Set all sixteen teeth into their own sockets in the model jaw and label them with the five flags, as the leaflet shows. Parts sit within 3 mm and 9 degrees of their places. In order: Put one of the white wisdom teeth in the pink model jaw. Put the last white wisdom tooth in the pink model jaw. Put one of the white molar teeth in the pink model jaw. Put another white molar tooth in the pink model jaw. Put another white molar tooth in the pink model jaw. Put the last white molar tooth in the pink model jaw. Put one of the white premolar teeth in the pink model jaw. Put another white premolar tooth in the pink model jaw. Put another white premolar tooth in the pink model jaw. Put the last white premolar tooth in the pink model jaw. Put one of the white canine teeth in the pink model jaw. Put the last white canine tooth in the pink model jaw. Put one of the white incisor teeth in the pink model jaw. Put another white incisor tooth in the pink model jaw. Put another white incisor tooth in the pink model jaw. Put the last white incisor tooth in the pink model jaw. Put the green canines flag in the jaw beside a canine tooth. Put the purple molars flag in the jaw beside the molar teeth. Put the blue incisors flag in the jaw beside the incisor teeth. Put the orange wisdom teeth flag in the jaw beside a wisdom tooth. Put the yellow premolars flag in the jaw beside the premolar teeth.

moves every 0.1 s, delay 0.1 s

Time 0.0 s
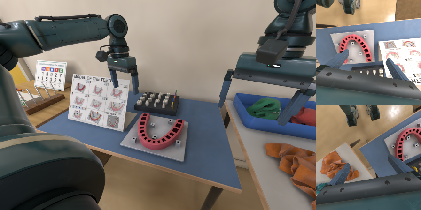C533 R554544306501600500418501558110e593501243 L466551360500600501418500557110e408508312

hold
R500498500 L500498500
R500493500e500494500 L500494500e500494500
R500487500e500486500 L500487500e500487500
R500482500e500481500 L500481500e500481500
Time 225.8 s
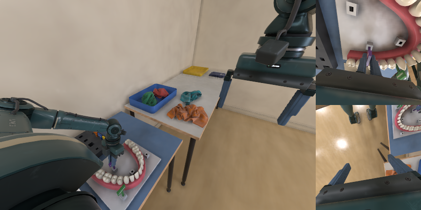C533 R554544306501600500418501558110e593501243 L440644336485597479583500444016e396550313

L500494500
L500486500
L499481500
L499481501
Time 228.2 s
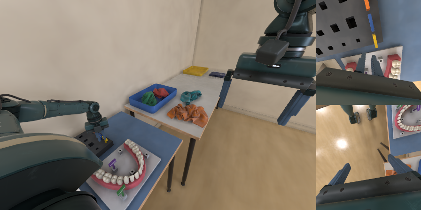C533 R554544306501600500418501558110e593501243 L415635370504600494586500552017e393547309

L486500518502482502500
L486500518502481502500
L486500518502482503500
L486500517502484503500
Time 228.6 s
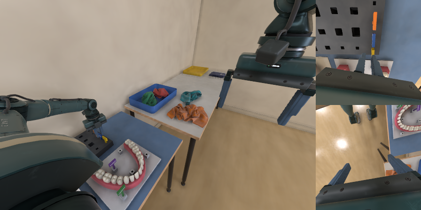C533 R554544306501600500418501558110e593501243 L409635378503600498568500574017e395548312

L489500514502488502500
L491500511501494501500
L494500508
L496501505e504499505
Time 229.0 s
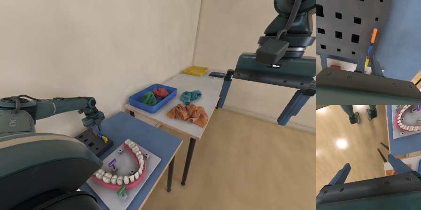C533 R554544306501600500418501558110e593501243 L404635384500600500553500585017e398550315

hold
hold
L500500500
hold
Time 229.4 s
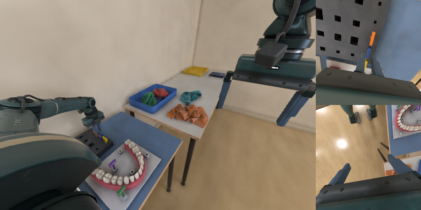C533 R554544306501600500418501558110e593502243 L403636385500600500553500585017e399551316

hold
hold
L501508500500500500506
L502516500
L501519500
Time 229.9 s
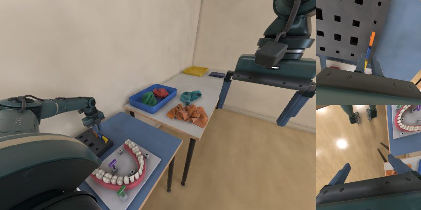C533 R554544306501600500418501558110e593502243 L403637385500600500553500585019e400551317

L500518500
L500516500
L500512500
L500507500
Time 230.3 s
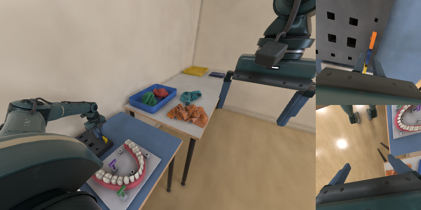C533 R554544306501600500418501558110e593502243 L403645385500600500553500585023e402555319

hold
hold
hold
L500500500499500500483
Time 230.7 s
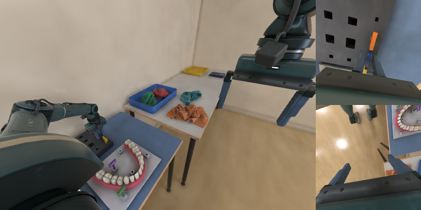C533 R554544306501600500418501558110e593502243 L403647385500600500553500585023e403555319

hold
hold
hold
hold
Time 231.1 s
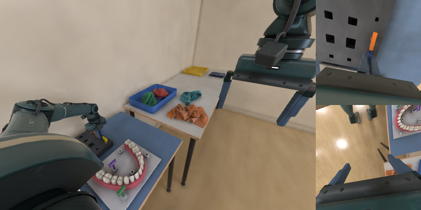C533 R554544306501600500418501558110e593502243 L403647385500600499553501585007e403556320

hold
L500495500
L500487500
L500478500
L500470500500499500500
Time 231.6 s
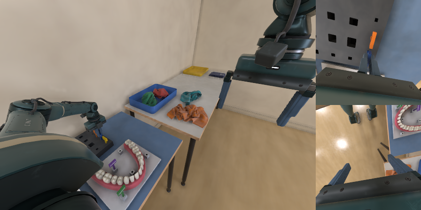C533 R554544306501600500418501558110e593502243 L403643385500600499553501585007e402554319

L501466499500496500500
L504466497500490500500
L509469493500485500500
L514475489500485500500
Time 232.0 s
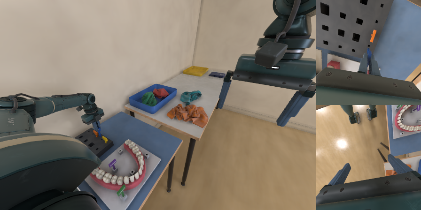C533 R554544306501600500418501558110e593502243 L404628384500600500544500590007e397549315

L519482485500485500500
L524488481500484499500
L527494477499483499500
L529498476499483500500
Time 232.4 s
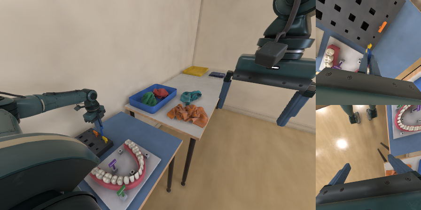C533 R554544306501600500418501558110e593502243 L414621377500600500521500598007e393546309

L530500476499483500500
L530500475500482500500
L530500475500482500500
L530500475499482500500
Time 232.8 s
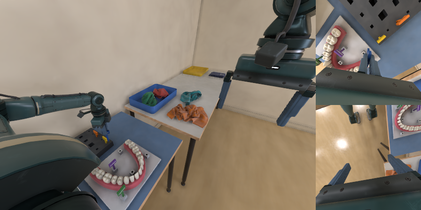C533 R554544306501600500418501558110e593502243 L427621366500600501495499600007e390544305

L531500476499481500500
L531500476500481500500
L530500475500482499500
L530500475499482499500
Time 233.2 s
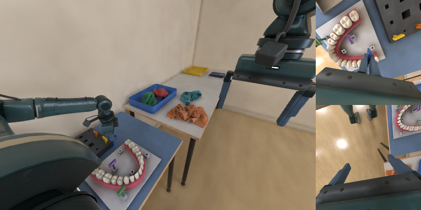C533 R554544306501600500418501558110e593502243 L440621356500600501468499595007e390543304

L530500475499482500500
L530500476500482500500
L530501476500482500500
L530502476500482500500
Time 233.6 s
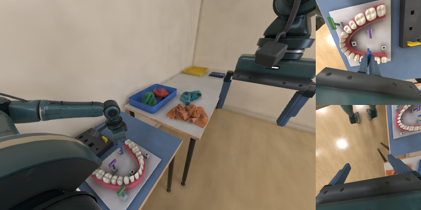C533 R554544306501600500418501558110e593502243 L454621345500600501443500582007e391544307

L528507478500483500500
L523514481499484500500
L516521486499485500500
L509525492500486500500
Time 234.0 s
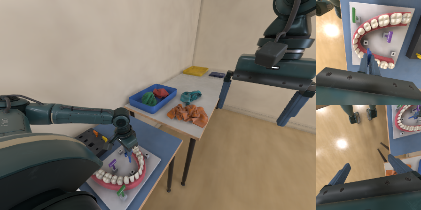C533 R554544306501600500418501558110e593502243 L465625336500600500424500566007e396548313

L504524497500489499500
L501517499
L500509500
L500505500
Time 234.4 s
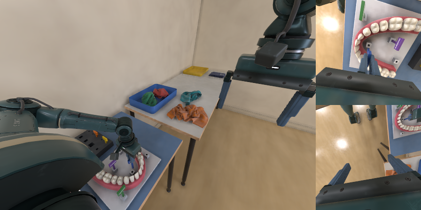C533 R554544306501600500418501558110e593502243 L467634334501600500417501556007e399552316

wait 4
L500500500
hold
hold
hold
L498502497
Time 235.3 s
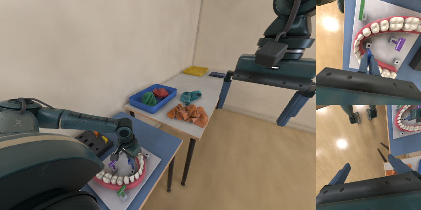C533 R554544306501600500418501558110e593502243 L467635334501600500417501556007e399552316

L497504495
L497506496
L498507498
L499508499
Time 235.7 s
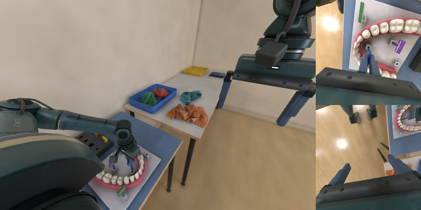C533 R554544306501600500418501558110e593502243 L466637333501600500417501556007e399552315

L500508499
L500507500
L500506500
hold
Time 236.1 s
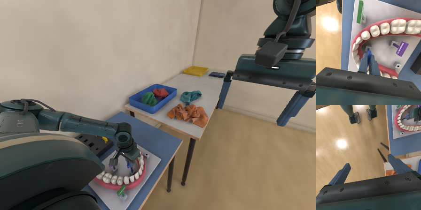C533 R554544306501600500418501558110e593502243 L466640333501600500417501556007e399553316

L500501500
hold
hold
L500505500
L500509500
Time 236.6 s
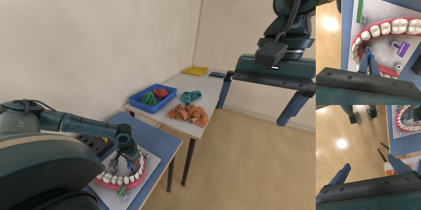C533 R554544306501600500418501558110e593502243 L466641333501600500417501556007e399553316

L500510500
L500509500
hold
L500502500
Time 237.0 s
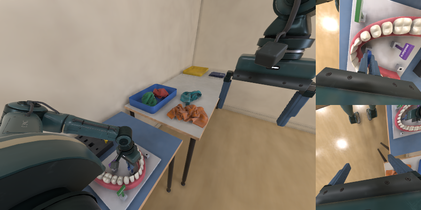C533 R554544306501600500418501558110e593502243 L466645333501600500417501556007e400555317

hold
hold
L500501500500500500510
hold
hold
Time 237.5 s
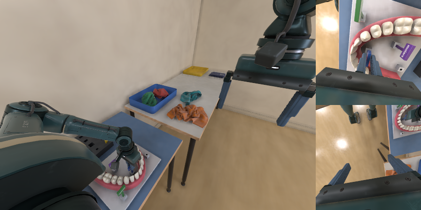C533 R554544306501600500418501558110e593502243 L466645333501600500417501556017e401555317

hold
L500495500
L500487500
L499481501
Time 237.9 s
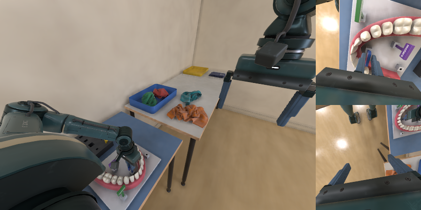C533 R554544306501600500418501558110e593502243 L466644333501600500417501556017e400555317

L499480501
L495485504500498500500
L489492509500494500500
L483496515501489500500
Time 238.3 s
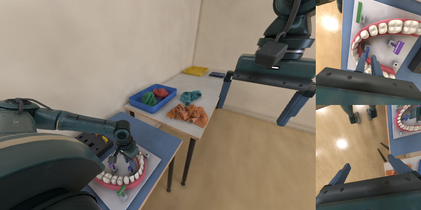C533 R554544306501600500418501558110e593502243 L464636334501600500416501554017e398552315

L478498519501485500500
L473499522500482500500
L472499523500481500500
L473500523501482500500
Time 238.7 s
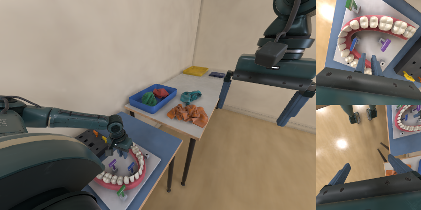C533 R554544306501600500418501558110e593502243 L454636342501600501405500532017e394548311

L473500523502482500500
L472500523501481500500
L472500523501481500500
L472500523501482500500
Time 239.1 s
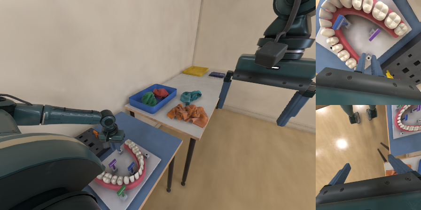C533 R554544306501600500418501558110e593502243 L441635353501600503400500504017e392545308

L472500523501482501500
L472500523501482501500
L473501523501482501500
L472500523501481500500
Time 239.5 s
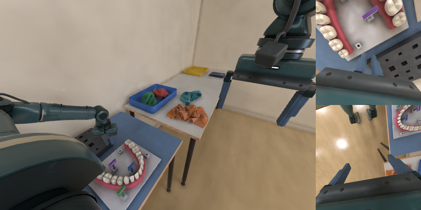C533 R554544306501600500418501558110e593502243 L429635363499600504403500477017e391544307

L472500523501482500500
L472500523502482501500
L473500523501482501500
L472500523501481501500
